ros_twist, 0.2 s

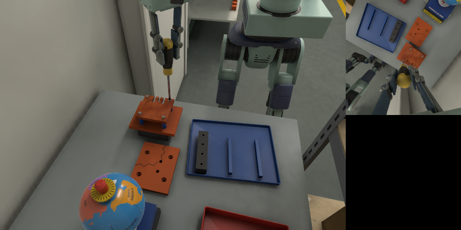R 416 -335 266, 1 -1 -100, 66 -75 1, 32. Base. Camera 902 -241 589, -65 -12 -75, -14 99 -3

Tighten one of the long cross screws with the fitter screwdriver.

twist: {linear: {x: 0.000, y: -0.004, z: 0.000}, angular: {x: 0.01, y: -0.02, z: -2.05}}
gripper: {position: 0.023}
cmd_vel: {linear: {x: 0.000, y: 0.000}, angular: {z: 0.00}}
